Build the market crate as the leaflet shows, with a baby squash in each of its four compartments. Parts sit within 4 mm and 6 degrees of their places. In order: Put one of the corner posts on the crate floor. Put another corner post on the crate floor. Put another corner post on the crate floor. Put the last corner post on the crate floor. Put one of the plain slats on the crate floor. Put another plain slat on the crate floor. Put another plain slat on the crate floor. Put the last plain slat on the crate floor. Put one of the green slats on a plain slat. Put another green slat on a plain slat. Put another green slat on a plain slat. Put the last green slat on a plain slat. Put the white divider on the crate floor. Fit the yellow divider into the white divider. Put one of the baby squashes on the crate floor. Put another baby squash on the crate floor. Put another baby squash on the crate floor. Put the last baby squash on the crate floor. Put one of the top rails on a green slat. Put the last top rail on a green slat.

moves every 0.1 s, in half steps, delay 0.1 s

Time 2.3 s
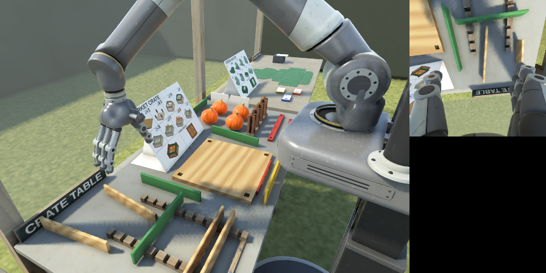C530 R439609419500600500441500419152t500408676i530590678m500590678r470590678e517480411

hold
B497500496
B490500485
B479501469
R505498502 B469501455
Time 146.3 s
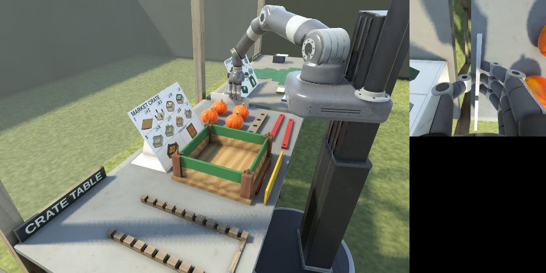C530 R554652641501600502455502411002t500487676i530511678m500512678r470513678e580528562

R500478500t500527485r500485493
R499454498
R497420490500496500500
R493394477498492501500
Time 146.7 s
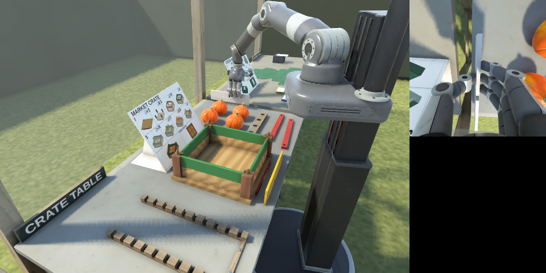C530 R553642640501600502457503410002t500487676i530511678m500512678r470513678e581519560

R483386457498482501500
R476394434496472502500
R467410411496468500500
R464430395496464500500
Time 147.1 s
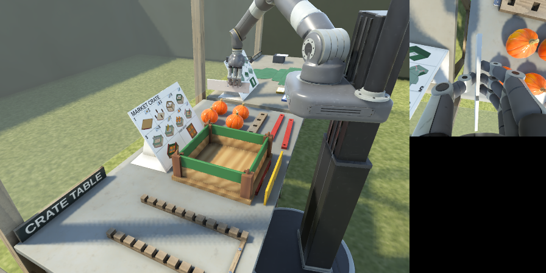C530 R549619627500600502474502403002t500487676i530511678m500512678r470513678e583495551

R456452383494462501500
R455468377494464501500
R454482375493464499500e488442448
R453490374493462499500
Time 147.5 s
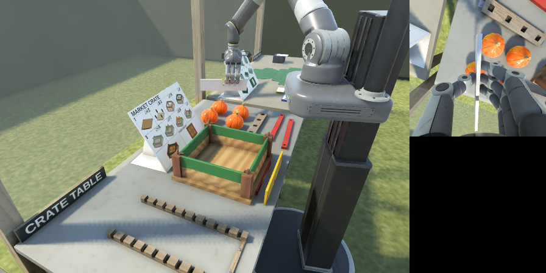C530 R539611600500600499502499400002t500487676i530511678m500512678r470513678e582479539

R453496374496462500500
R456500375496464500500
R455500377495464498500
R454500380495464498500
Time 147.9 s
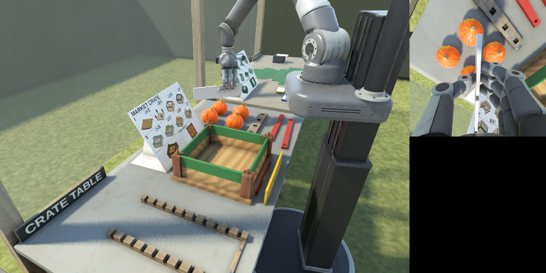C530 R530611572501600496530496405002t500487676i530511678m500512678r470513678e579470529

R456502383495466498500
R460504386495468498500
R460504391496474500500
R463506398497480499500
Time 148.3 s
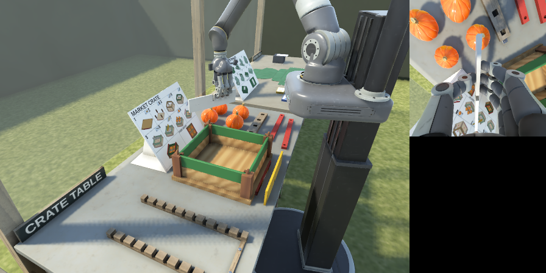C530 R520612547504600494552493415002t500487675i530511678m500512678r470513678e574467521

R472508420497488499500
R480508445498494501500
R490508471
R496504491
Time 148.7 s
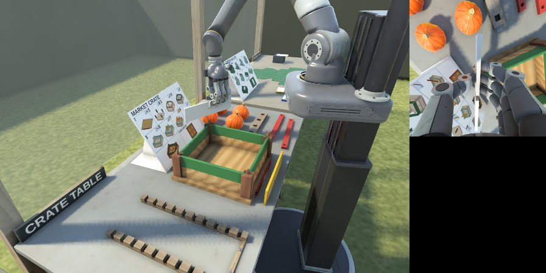C530 R516613533504600494557493418002t500487676i530511678m500512678r470513678e570466517

R499502498
hold
hold
Rt500527486m500484492
B500500501
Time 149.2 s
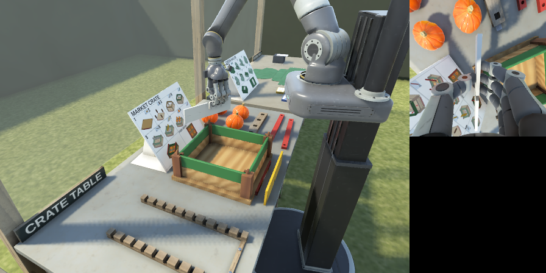C530 R516614533504600494557492418002t500487676i530511678m500512678r470513678e569466518

B500500510
B500500527
B500500545
R498498496 B500500556
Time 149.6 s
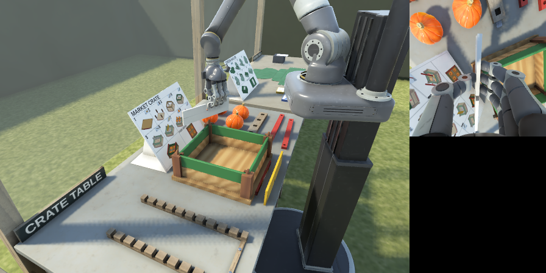C530 R511614525505600494563492423002t500487676i530511678m500512678r470512678e566466514

B500500559
B500500554
R500500500 B500500541
B500500524
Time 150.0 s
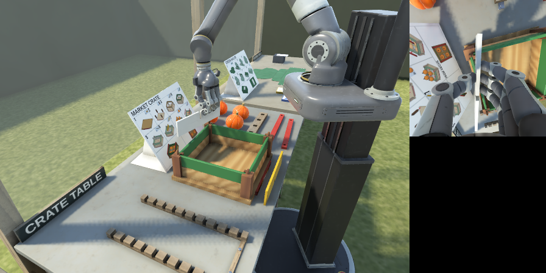C530 R503614507506600495575492434002t500487676i530511678m500512678r470512678e559466504

R501500502 B497500511
R502500504 B486500515
B470499531
R505496497 B456498548
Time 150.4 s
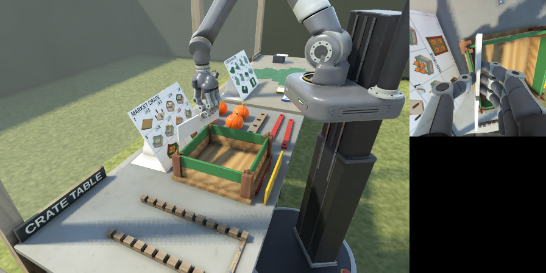C530 R506614501507600495579492439002t500487676i530511678m500512678r470512678e563466501

B449497556
B449497556
B455498548
B466499536
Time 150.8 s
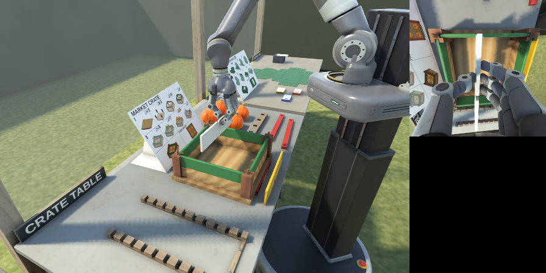C530 R525614484507600496588492453002t500487676i530511678m500512678r470512678e579466494

B481499521
hold
R495502503
hold
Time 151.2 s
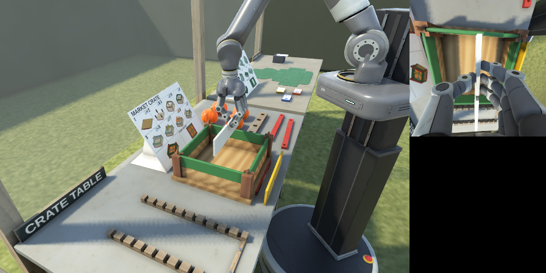C530 R529614481507600497590492456002t500487676i530511678m500512678r470512678e583466493

R503498501
hold
hold
hold
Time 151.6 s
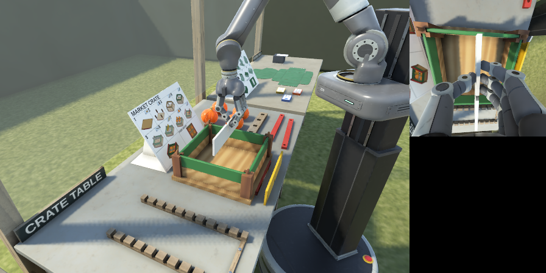C530 R529614481507600496589492456002t500487676i530511678m500512678r470512678e583466493

hold
hold
hold
R496512502502502499500
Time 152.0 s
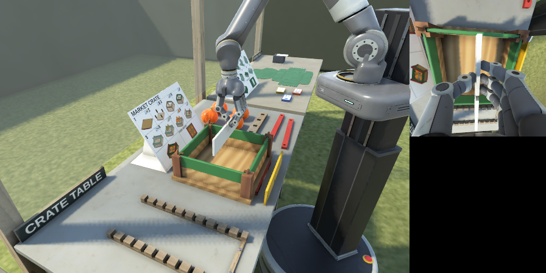C530 R529614481507600496589492456002t500487676i530511678m500512678r470512678e583466493

R495524503504504498500
R494534501
R498538501502502499500
R501532502
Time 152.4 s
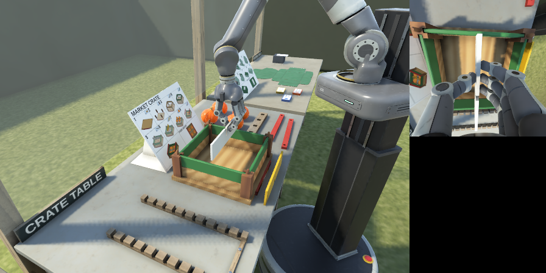C530 R528621482508600498588492454002t500487676i530511678m500512678r470512678e578471493

R500522500
R500514500t500526487r500484493
R500506500
R500502500
